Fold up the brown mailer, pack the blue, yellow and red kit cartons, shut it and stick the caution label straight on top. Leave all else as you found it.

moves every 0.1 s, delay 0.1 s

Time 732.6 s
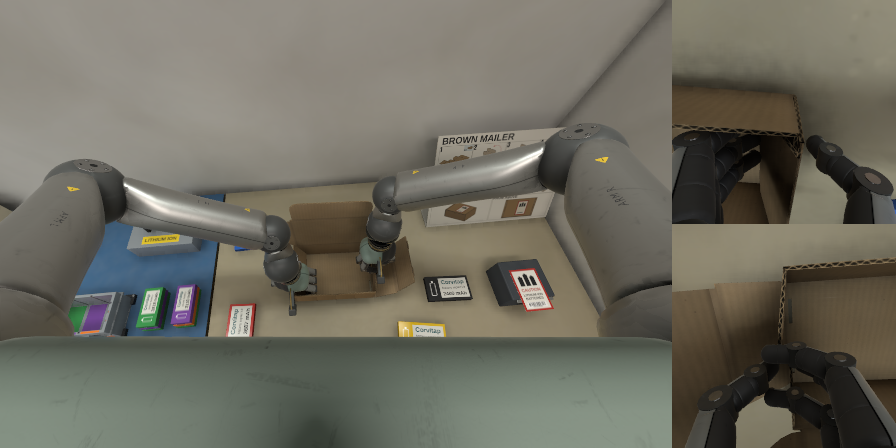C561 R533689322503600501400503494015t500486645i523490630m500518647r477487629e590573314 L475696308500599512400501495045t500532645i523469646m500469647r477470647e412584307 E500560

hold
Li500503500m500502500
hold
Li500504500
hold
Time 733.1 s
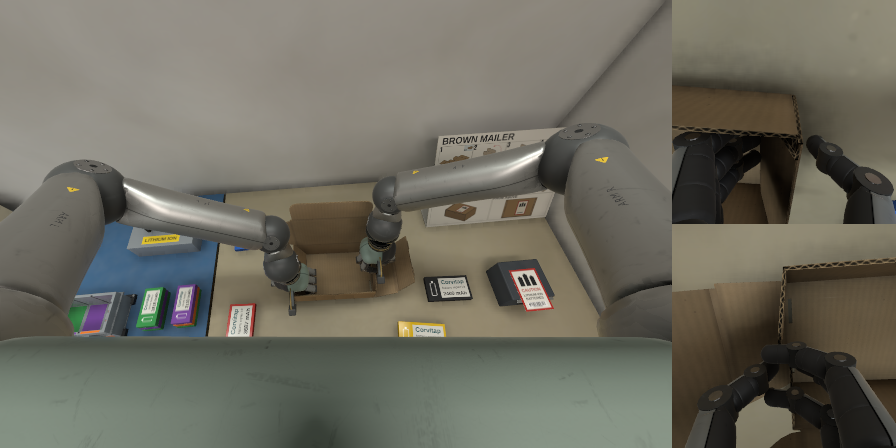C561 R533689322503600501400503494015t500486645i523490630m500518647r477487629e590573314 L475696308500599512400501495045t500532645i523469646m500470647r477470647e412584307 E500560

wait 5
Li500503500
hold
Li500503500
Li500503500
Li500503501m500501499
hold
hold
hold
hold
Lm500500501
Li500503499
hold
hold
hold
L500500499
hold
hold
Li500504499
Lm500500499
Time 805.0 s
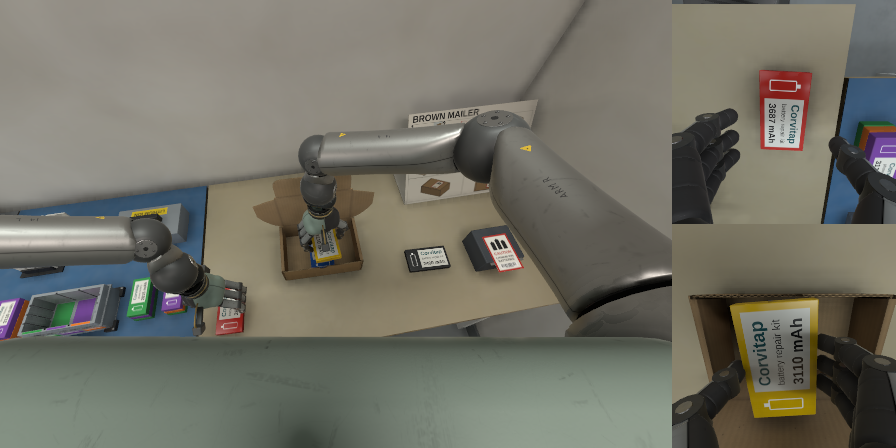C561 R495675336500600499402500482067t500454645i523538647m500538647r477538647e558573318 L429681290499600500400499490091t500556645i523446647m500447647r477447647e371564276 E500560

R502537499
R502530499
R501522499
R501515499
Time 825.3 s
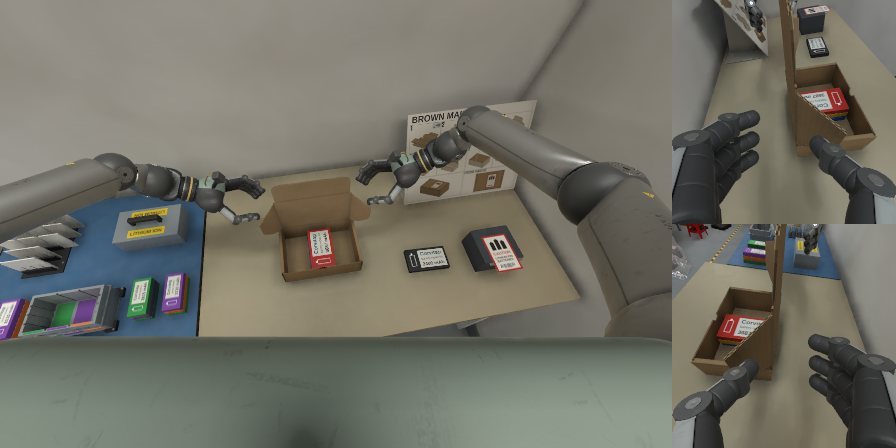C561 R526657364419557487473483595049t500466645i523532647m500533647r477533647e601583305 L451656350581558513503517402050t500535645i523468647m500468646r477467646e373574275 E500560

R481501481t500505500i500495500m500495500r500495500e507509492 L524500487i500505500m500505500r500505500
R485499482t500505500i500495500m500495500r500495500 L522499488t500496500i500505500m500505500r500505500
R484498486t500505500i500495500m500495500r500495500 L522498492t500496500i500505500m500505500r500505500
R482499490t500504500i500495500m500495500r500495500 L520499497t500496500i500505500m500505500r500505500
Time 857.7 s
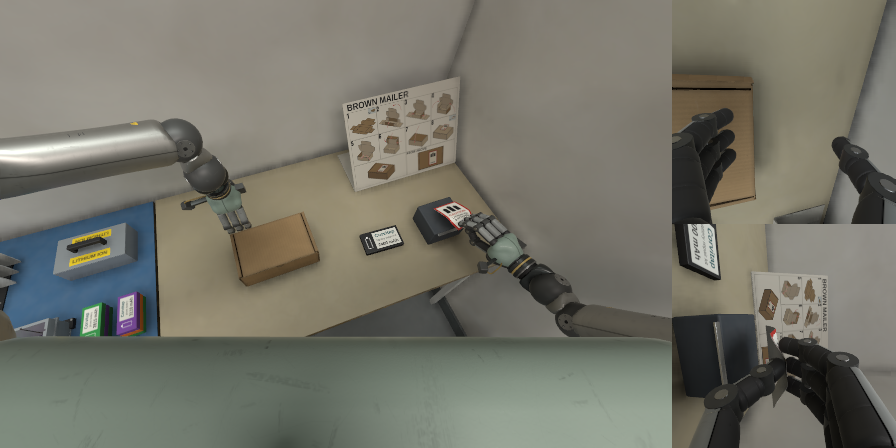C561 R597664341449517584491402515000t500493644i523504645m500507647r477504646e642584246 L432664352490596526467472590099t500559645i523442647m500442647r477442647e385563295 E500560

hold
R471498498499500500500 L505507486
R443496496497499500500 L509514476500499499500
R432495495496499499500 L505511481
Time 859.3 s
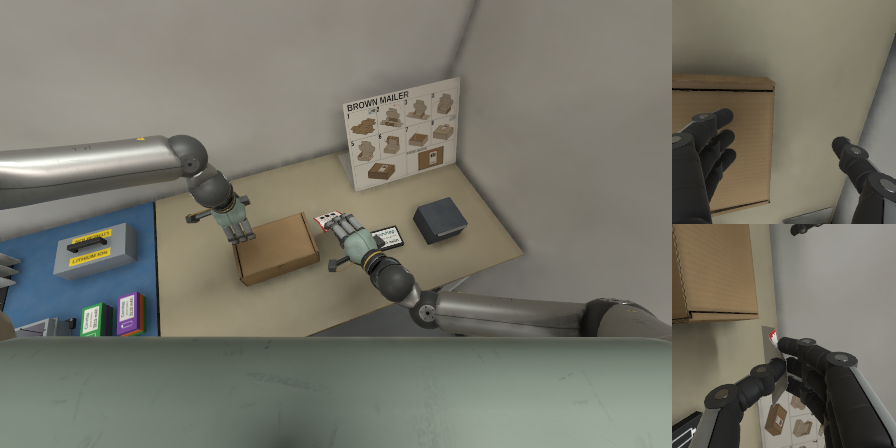C561 R502660337446533578488406531000t500493644i523503645m500507647r477504646e614614264 L434668346490596525466473590099t500559645i523442647m500442647r477442647e384566294 E500560

R437495496496499499500e448522514
R436495496497499500500e444519514
R439497496497500500500e445515511
R460502496494500498500
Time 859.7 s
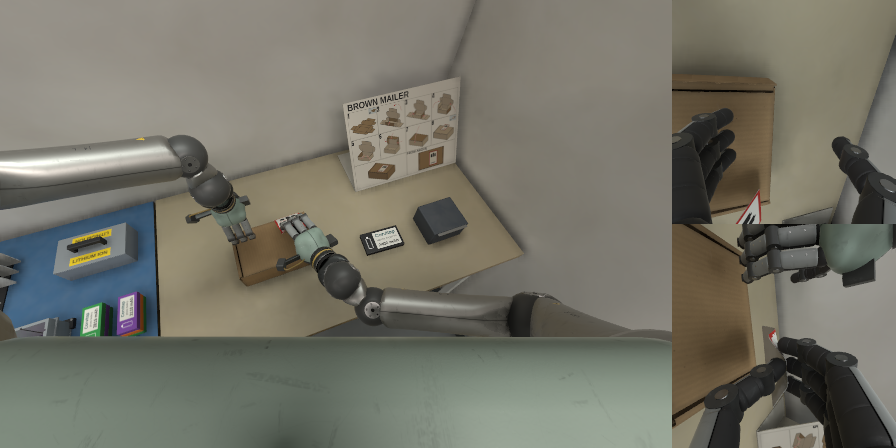C561 R473659335446537575486408536000t500493644i523503645m500507647r477504646e591624269 L435668346490596525466473590099t500559645i523442647m500442647r477442647e385566294 E500560

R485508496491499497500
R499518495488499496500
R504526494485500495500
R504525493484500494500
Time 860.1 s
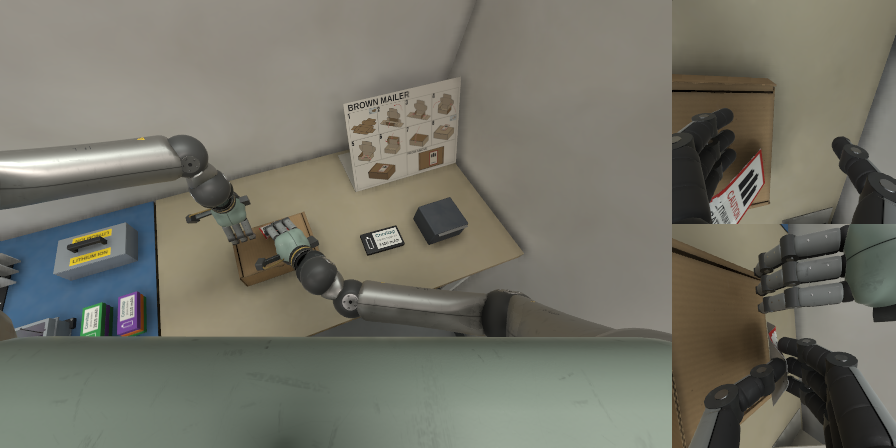C561 R466666334448551568482415550000t500493644i523503645m500507647r477504646e581627271 L435668346491596525466473590099t500559645i523442647m500442647r477442647e385566294 E500560

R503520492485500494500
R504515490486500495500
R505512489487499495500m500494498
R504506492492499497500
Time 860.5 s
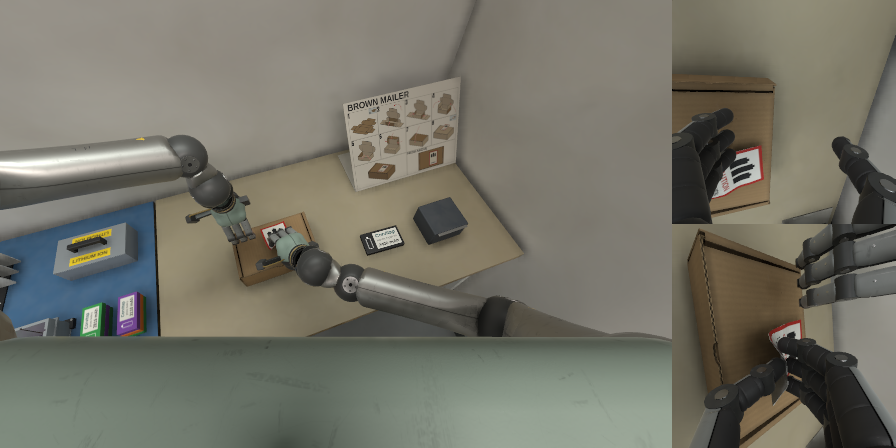C561 R467675329454571553474432569000t500493644i523503645m500507647r477504646e579629267 L435668346491596525466473590099t500559645i523442647m500442647r477442647e385566294 E500560

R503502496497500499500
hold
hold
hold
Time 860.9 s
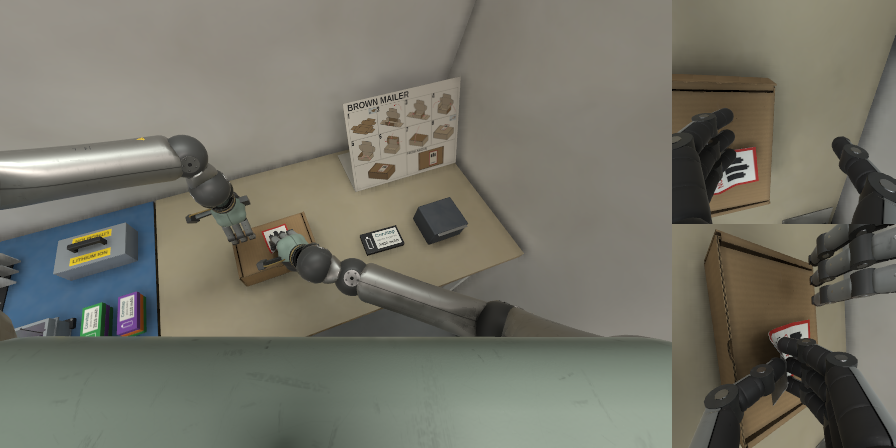C561 R468676328454573551474434571000t500493644i523503645m500507647r477504646e578629266 L435668346491596525466473590099t500559645i523442647m500442647r477442647e385566294 E500560

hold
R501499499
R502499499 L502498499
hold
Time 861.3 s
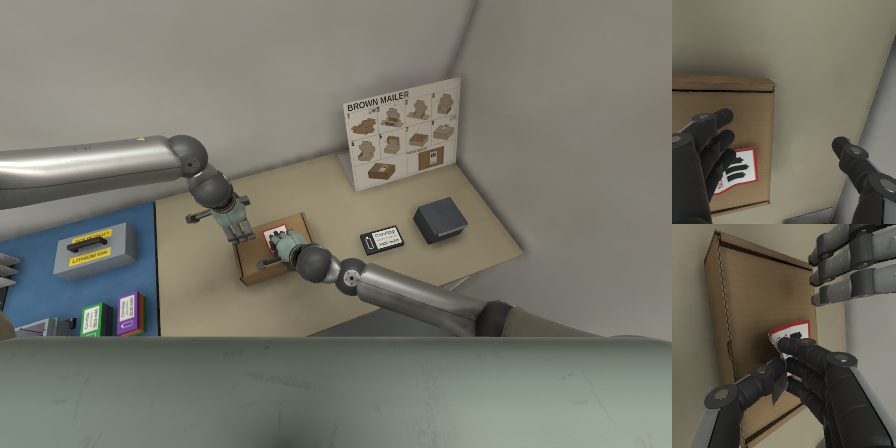C561 R468676329454573551474434571000t500493644i523503645m500507647r477504646e578629266 L435668346491596525466473590099t500559645i523442647m500442647r477442647e385566294 E500560

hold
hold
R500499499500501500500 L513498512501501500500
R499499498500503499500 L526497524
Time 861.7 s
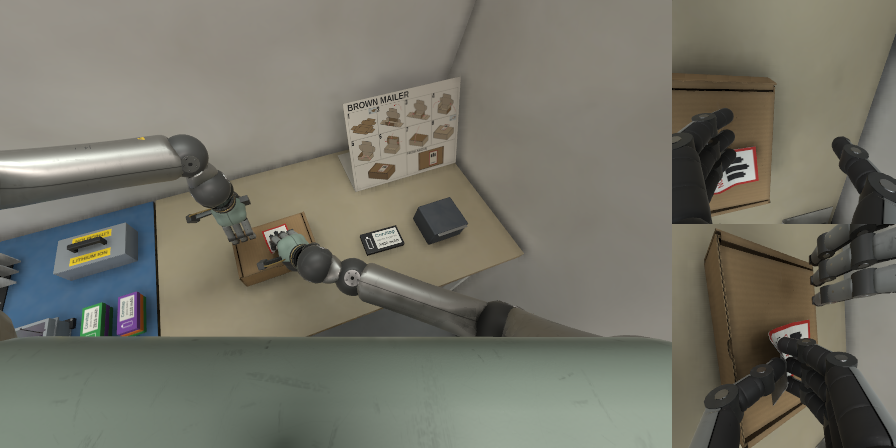C561 R468676329455573551474434571000t500493644i523503645m500507647r477504646e579629266 L437667348491596526467472590099t500559645i523442647m500442647r477442647e387566296 E500560

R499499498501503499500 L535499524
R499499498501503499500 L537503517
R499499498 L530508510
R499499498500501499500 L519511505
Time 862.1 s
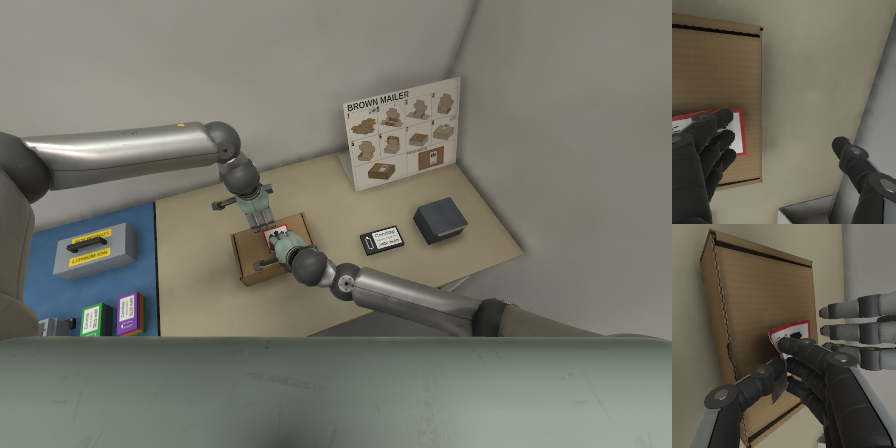C561 R467676328458573553476434572000t500493644i523503645m500507647r477504646e577629267 L449668356491596526467472590099t500559645i523442647m500442647r477442647e396568303 E500560

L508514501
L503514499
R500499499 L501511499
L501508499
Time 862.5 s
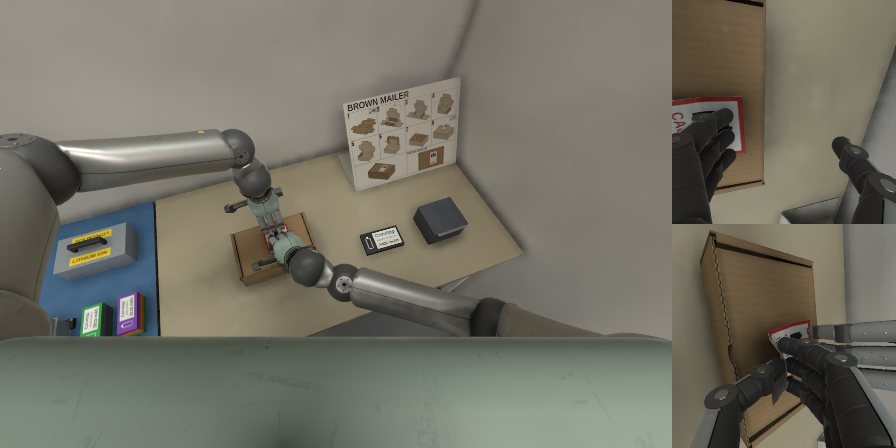C561 R467676328459574553476435572000t500493644i523503645m500507647r477504646e576629268 L453675357491596526467472590099t500559645i523442647m500442647r477442647e402572306 E500560

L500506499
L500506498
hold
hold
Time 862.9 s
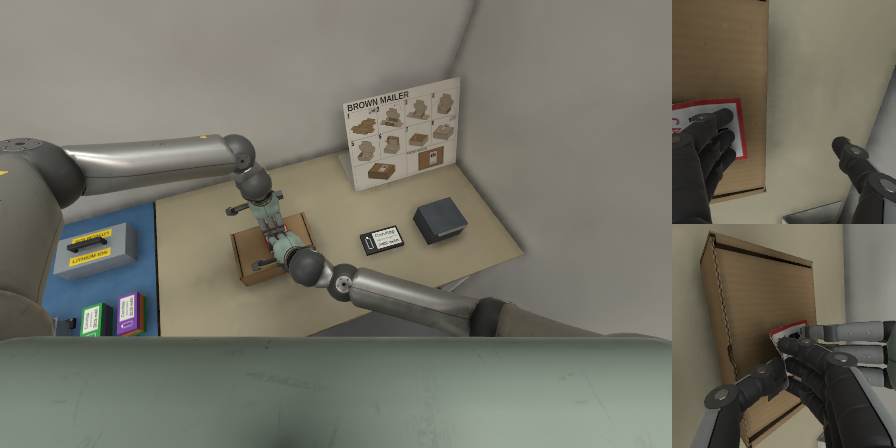C561 R467676328459574553476435572000t500493644i523503645m500507647r477504646e576629268 L453677357491596526467473590099t500559645i523442647m500443647r477442647e402573306 E500560

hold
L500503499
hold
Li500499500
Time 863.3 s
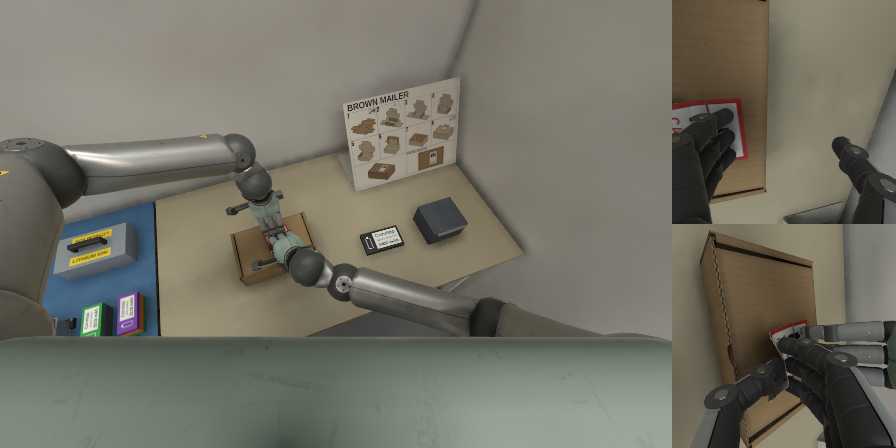C561 R467676328459574553476435572000t500493644i523503645m500507647r477504646e576629268 L453677358491596525467473590099t500559645i523442647m500443647r477442647e403573306 E500560

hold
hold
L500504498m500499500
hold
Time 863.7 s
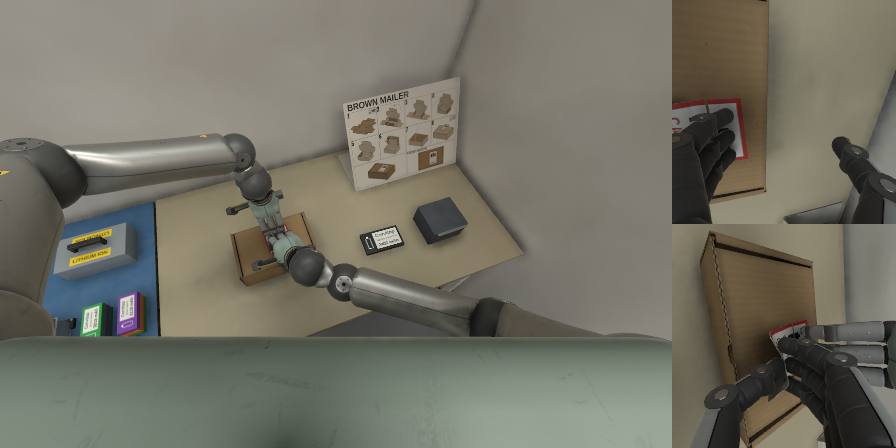C561 R467676328459574553476435572000t500493644i523503645m500507647r477504646e576629268 L453677358491596525467473591099t500559645i523442647m500443647r477442647e403573306 E500560

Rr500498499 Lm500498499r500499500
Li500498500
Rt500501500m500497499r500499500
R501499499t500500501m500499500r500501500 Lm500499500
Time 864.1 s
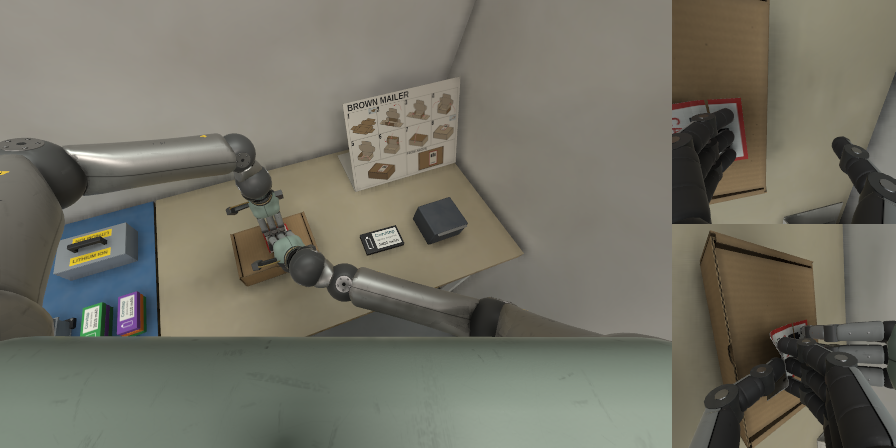C561 R467676328459574553476435572000t500493644i523503645m500507647r477504645e576629268 L453677358491596525467473591100t500559645i523443646m500441646r477442647e403573306 E500560

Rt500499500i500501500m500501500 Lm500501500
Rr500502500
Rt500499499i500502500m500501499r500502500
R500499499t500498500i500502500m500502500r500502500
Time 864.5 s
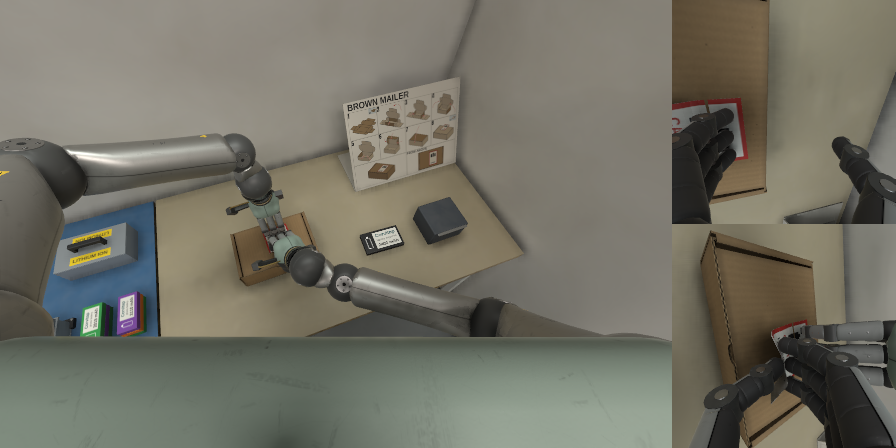C561 R467676328459574553476435572000t500492644i523504645m500508647r477505646e576629268 L453677358491596525467473591100t500559645i523443646m500442646r477442647e403573306 E500560

Rt500494500i500506500m500505500r500506500 Li500497500r500498499
Rt500488500i500511501m500509500r500510501
Rt500486500i500511501m500509500r500510501 Lm500500501
Rt500486500m500506500r500508501 Lr500499500
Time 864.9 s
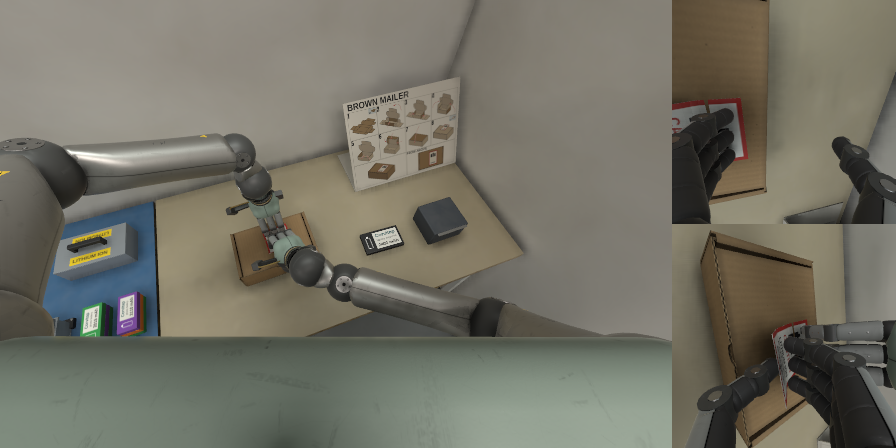C561 R467676328459574553476435572014t500483644i523513646m500515647r477514646e576629268 L453677357491596525467473591100t500559645i523443646m500442646r477441646e403573306 E500560

Rt500490501i500505501 Lr500500501
Rt500493500 Lr500501501
R501499497
R502498495t500499500 Lm500501500
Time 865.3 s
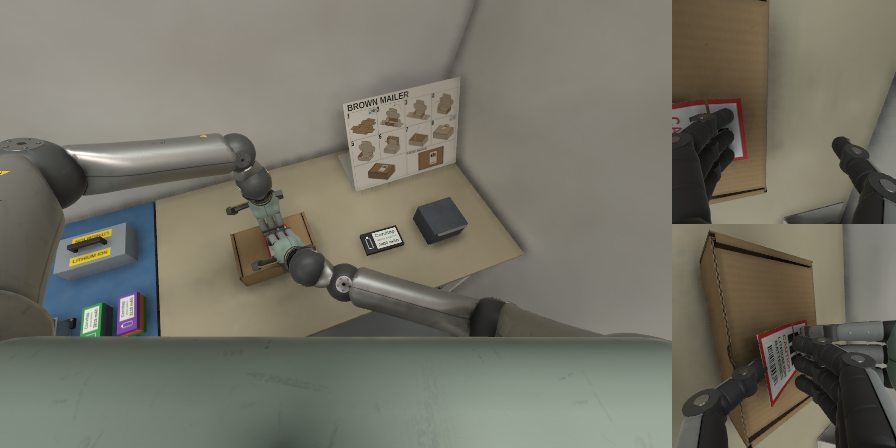C561 R467676328459574554476434572026t500474645i523518647m500518647r477518647e576629268 L453677357491596525467474591100t500559645i523442646m500441646r477441646e403573306 E500560

R504498490t500501501e506498502 Li500497500r500502500
R507497482500500500500t500502501e510498501
R513496476t500503500 L500503499
R521494470t500504500
